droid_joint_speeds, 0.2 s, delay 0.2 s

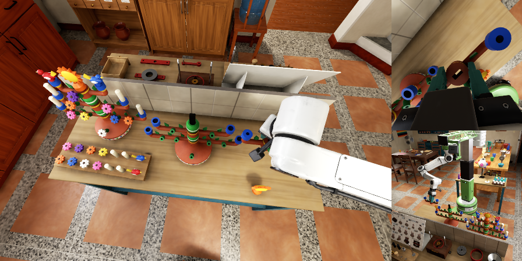R joints 47 72 -113 128 43 -91 109, 779 64 251, 31 -12 -94, -37 -93 0, 42. Torso joints 599. Base. Head 20 63. Camera 502 217 720, 43 16 -89, 35 -94 0

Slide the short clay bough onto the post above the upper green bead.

[-0.55, 0.11, 0.38, -0.06, 0.37, -0.29, 0.31, 0.67, 0.003, 0.000, 0.000, 0.00, 0.00, 0.00]
